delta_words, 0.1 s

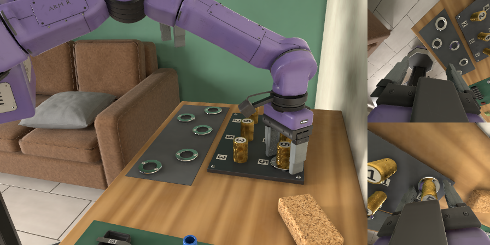R 188 383 579, 0 100 0, 39 0 -92, 68. L -44 174 897, 0 100 0, 39 0 -92, 94. Camera 407, -3 44 90, 100 7 0

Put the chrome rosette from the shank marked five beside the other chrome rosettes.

R near 1 close 25
